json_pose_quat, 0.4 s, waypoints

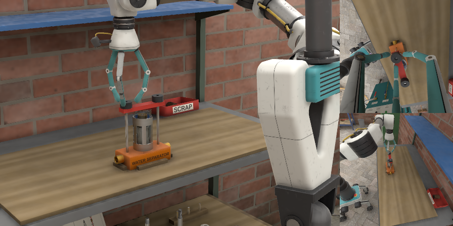R 602 -49 214, 0 0 -100, 49 -87 0, 46, tips 0 -29 200, 25 14 199, -27 15 200. Base. Camera -491 1066 637, 61 -74 -29, -77 -64 -1
{"arm": {"position": [0.602, -0.049, 0.214], "rotation": [0.002, -0.967, -0.255, -0.001], "gripper": 0.046, "thumb": [0.000, -0.029, 0.200], "index": [0.025, 0.014, 0.199], "middle": [-0.027, 0.015, 0.200]}, "base": [0.000, 0.000, 0.000]}

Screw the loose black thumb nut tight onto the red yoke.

{"arm": {"position": [0.591, -0.102, 0.246], "rotation": [0.003, -0.963, -0.270, 0.000], "index": [0.025, 0.015, 0.199], "middle": [-0.026, 0.015, 0.200]}}
